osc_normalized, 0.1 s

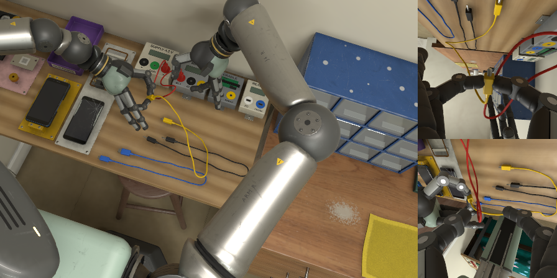R 582 -90 215, -25 43 -87, -6 -90 -43, 40, tips 0 -30 145, 23 100 131, 0 28 147, -23 102 130. L 538 -9 136, -1 -79 -61, 100 0 -1, 6, tips 0 14 128, 23 -79 145, 0 -10 130, -23 -85 142. Base. Camera 76 -232 1126, 38 4 -92, 31 -95 9

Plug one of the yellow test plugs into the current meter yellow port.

[0.002, 0.100, 0.000, 0.000, 0.000, 0.000, 0.35, 0.000, 0.000, 0.000, 0.000, 0.000, 0.000, 0.000, 0.000, 0.000, 0.000, 0.000, 0.000, 0.013, -0.003, 0.046, -0.144, -0.004, 0.001, 1.00, 0.000, 0.000, 0.000, 0.000, 0.000, 0.000, 0.000, 0.000, 0.000, 0.000, 0.000, 0.000, 0.000, 0.000, 0.000]
